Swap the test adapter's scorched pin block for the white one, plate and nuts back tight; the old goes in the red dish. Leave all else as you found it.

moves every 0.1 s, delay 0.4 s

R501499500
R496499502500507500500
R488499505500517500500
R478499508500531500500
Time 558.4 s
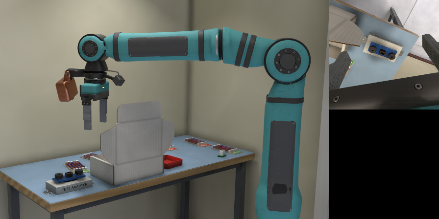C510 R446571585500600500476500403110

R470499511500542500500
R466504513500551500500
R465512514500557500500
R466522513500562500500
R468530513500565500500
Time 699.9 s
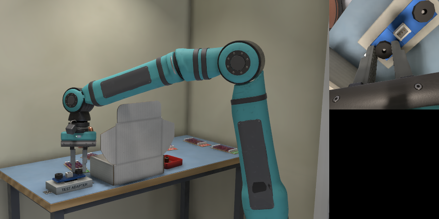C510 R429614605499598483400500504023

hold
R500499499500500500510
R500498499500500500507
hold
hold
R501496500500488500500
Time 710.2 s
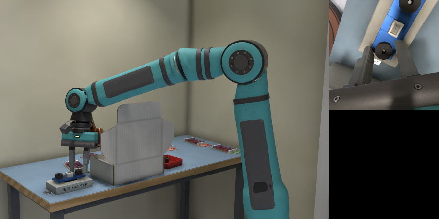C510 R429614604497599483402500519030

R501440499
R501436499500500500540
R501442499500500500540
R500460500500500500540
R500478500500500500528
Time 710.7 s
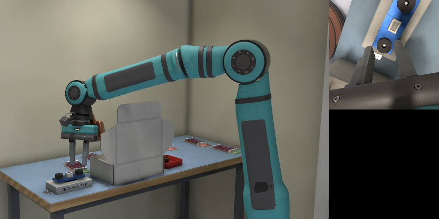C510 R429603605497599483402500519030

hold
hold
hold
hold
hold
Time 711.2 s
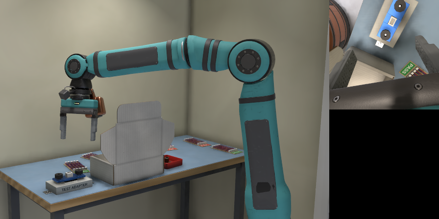C510 R429587605497599483402500519090

hold
hold
hold
hold
hold
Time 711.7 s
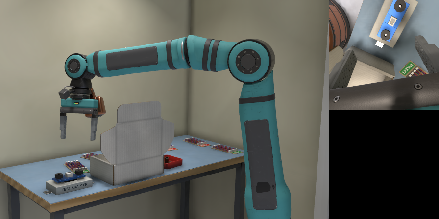C510 R429587605497599483402500519090

hold
hold
hold
hold
hold
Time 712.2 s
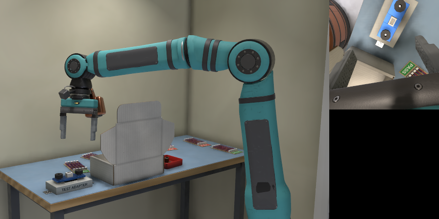C510 R429587605497599483402500519090

done
